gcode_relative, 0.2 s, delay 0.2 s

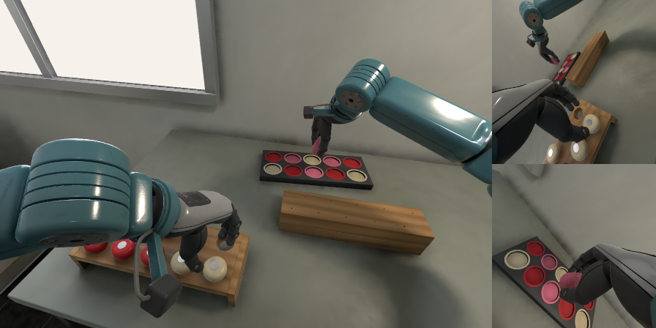R 626 -347 105, 1 0 -100, 95 -32 1, 32, tips 15 21 124, 21 68 126, 4 69 126. L 399 -31 117, 1 0 -100, -59 81 -1, 46, tips 15 -17 125, 24 -77 126, 6 -77 125. Base. Head -16 38. Camera 190 -24 441, 76 -22 -61, -28 -96 0

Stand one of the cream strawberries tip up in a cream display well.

T1 G91 G1 X0.2 Y0.0 Z-25.1 A0.0 B0.0 C0.0 S17.7
T2 G91 G1 X0.8 Y-0.4 Z-18.2
